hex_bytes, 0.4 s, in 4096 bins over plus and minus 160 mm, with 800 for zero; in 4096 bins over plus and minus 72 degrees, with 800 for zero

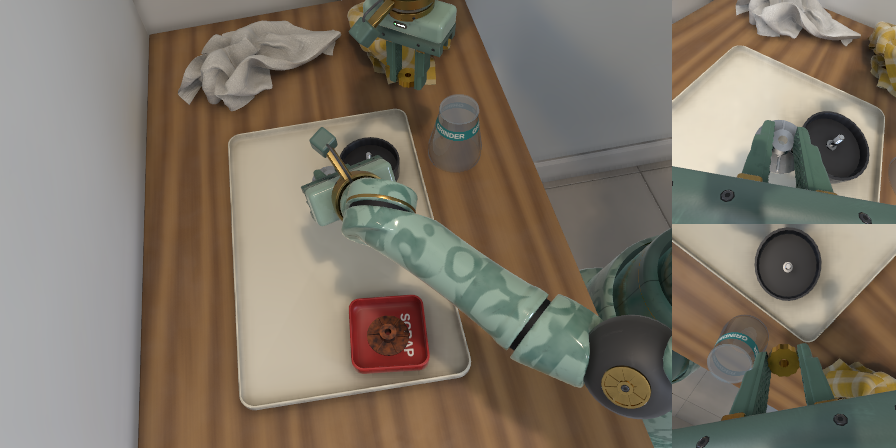R 45 614 631, 0 100 0, -86 0 51, 28. L -72 683 516, -33 59 74, 91 0 41, 20. Base. Camera 766, -8 84 53, 100 9 0

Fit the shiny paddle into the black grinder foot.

800800800800800800FFF8A4AFC9027977FB853FFF800800800
